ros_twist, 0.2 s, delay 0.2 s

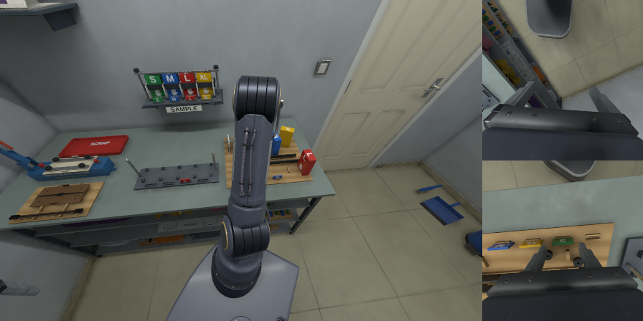R 182 -526 66, 2 -3 -100, 84 54 0, 64. L 409 175 302, 0 0 -100, 0 100 0, 110. Base. Head -63 49. Camera 7 -71 737, 29 -59 -75, -89 -45 0

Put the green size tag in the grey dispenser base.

right_twist: {linear: {x: 0.002, y: 0.001, z: -0.009}, angular: {x: 0.00, y: 0.00, z: 0.00}}
right_gripper: {position: 0.064}
left_twist: {linear: {x: 0.000, y: 0.000, z: 0.000}, angular: {x: 0.00, y: 0.00, z: 0.00}}
left_gripper: {position: 0.110}
cmd_vel: {linear: {x: 0.000, y: 0.000}, angular: {z: 0.00}}
head: {pan: 0.00, tilt: 0.00}
